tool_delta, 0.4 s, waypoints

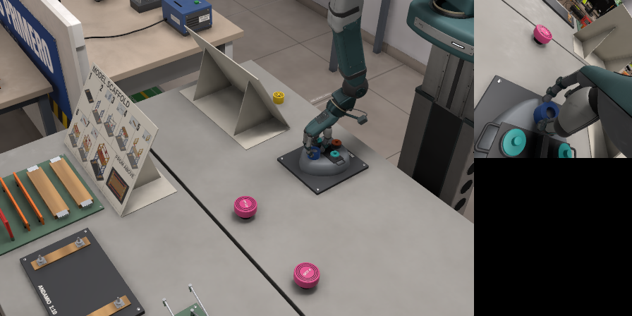R 249 1186 1398, 0 100 0, -95 0 -30, 15, tips 14 24 125, 28 65 125, 6 45 70. Base. Camera 1269, 0 66 75, 100 0 0

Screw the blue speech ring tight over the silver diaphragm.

R497500500500500500486t508515494i490488496m500500499 B500500500
